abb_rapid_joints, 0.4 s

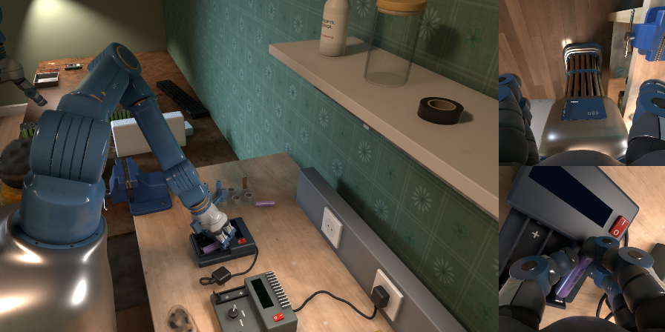R joints 9 77 -59 138 157 41 -32, 129 -461 61, -10 -39 -92, -84 -46 28, 5, tips 0 -15 115, 16 10 115, -15 16 117. L joints -33 34 -7 96 -16 60 126, 448 -7 382, 0 0 -100, 0 -100 0, 115, tips 0 72 116, 15 -71 117, -15 -71 117. Torso joints 392. Camera -625 -254 787, 79 -30 -54, -35 -94 1
T_ROB_R: MoveAbsJ [9.1,76.6,-59.0,137.7,156.6,40.6,-32.3], vmax, fine, tool0;
T_ROB_R: g_MoveTo 5.4;
T_ROB_R: Set_thumb [0.0,-15.2,114.8];
T_ROB_R: Set_index [15.5,10.1,114.8];
T_ROB_R: Set_middle [-14.7,15.7,117.3];
T_ROB_L: MoveAbsJ [-33.4,34.4,-7.2,96.4,-15.9,59.7,126.5], vmax, fine, tool0;
T_ROB_L: g_MoveTo 114.6;
T_ROB_L: Set_thumb [0.0,72.0,115.6];
T_ROB_L: Set_index [15.2,-70.7,117.3];
T_ROB_L: Set_middle [-15.2,-70.7,117.3];
Set_torso [392.3];

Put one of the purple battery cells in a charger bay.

T_ROB_R: MoveAbsJ [9.2,76.7,-58.9,137.7,156.6,40.7,-32.3], vmax, fine, tool0;
T_ROB_R: g_MoveTo 10.5;
T_ROB_R: Set_thumb [0.0,-18.2,115.0];
T_ROB_R: Set_index [15.6,13.7,114.8];
T_ROB_R: Set_middle [-14.8,19.0,117.5];
